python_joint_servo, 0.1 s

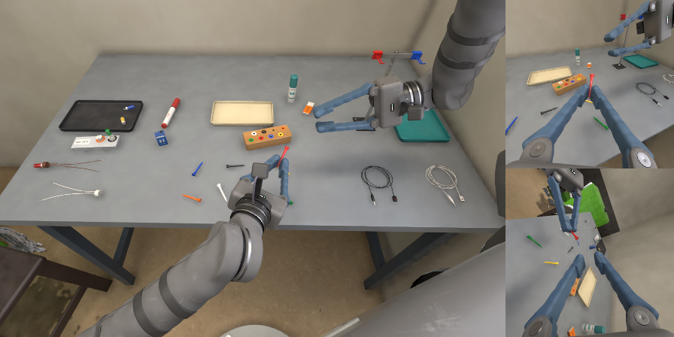R joints 123 30 147 102 34 111 82, 448 -357 189, 35 89 -30, 36 16 92, 20. L joints 25 5 -74 114 144 64 17, 416 -239 126, 67 -69 -28, -74 -65 -16, 3. Camera 107 -38 588, 55 -25 -80, -41 -91 0
right.servo_j([2.148, 0.523, 2.561, 1.775, 0.586, 1.944, 1.423])
right.gripper.move(0.020)
left.servo_j([0.430, 0.090, -1.285, 1.992, 2.506, 1.116, 0.291])
left.gripper.move(0.003)

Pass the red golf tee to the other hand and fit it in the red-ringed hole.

right.servo_j([2.127, 0.379, 2.561, 1.735, 0.574, 1.913, 1.326])
left.servo_j([0.459, 0.096, -1.289, 1.973, 2.548, 1.041, 0.301])
left.gripper.move(0.000)
